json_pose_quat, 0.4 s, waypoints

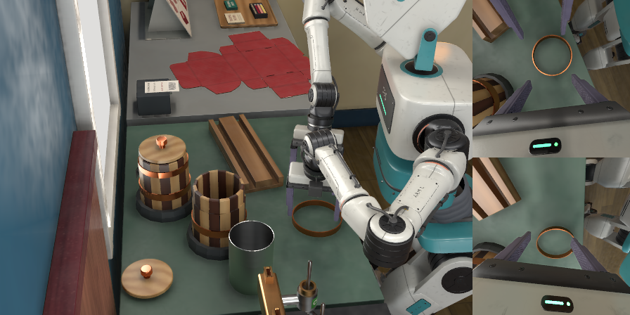R 308 19 67, 5 26 -96, -98 18 0, 105. L 318 160 94, -3 -25 -97, -99 13 0, 105. Base. Camera 473 1402 1130, 3 -82 -57, -100 -4 0
{"right": {"position": [0.308, 0.019, 0.067], "rotation": [0.102, -0.633, 0.763, 0.086], "gripper": 0.105}, "left": {"position": [0.318, 0.160, 0.094], "rotation": [0.094, 0.655, -0.745, 0.085], "gripper": 0.105}, "base": [0.000, 0.000, 0.000]}

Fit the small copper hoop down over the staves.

{"right": {"position": [0.287, 0.010, 0.060], "rotation": [0.096, -0.644, 0.754, 0.085]}, "left": {"position": [0.309, 0.153, 0.062], "rotation": [0.098, 0.653, -0.746, 0.084]}}
